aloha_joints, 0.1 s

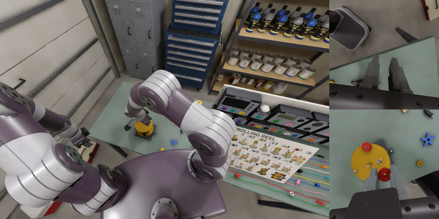R joints -42 20 41 91 -31 31 114, 376 18 219, 19 -19 -96, -71 -70 0, 25. L joints 32 13 29 120 -1 18 -91, 304 341 240, 0 1 -100, 87 50 0, 22. Torso joints 896. Base. Camera 9 -13 898, 53 -12 -84, -22 -98 0
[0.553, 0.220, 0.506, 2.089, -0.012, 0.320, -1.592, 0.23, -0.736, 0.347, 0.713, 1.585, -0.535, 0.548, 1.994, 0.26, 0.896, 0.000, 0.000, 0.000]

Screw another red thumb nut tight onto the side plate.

[0.552, 0.219, 0.507, 2.090, -0.010, 0.319, -1.593, 0.23, -0.835, 0.445, 0.764, 1.484, -0.642, 0.521, 2.122, 0.00, 0.896, 0.000, 0.000, 0.000]
